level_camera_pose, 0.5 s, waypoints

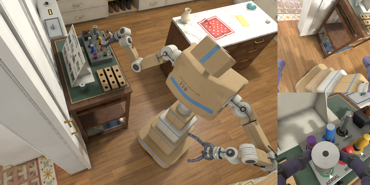R -187 1127 1151, -71 69 15, 20 0 98, 37, tips 0 -25 145, 0 29 146. L 387 1076 303, -66 67 33, 0 -44 90, 126, tips 0 75 146, 0 -74 147. Base. Camera 2224, 7 85 52, 100 -8 0
R453782538429569515520500598037t500500500i500500500 L597769326434567533500456590126t500500500i500500500 B500500500

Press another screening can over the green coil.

R453782540430569517523499597023t500534484i500449471
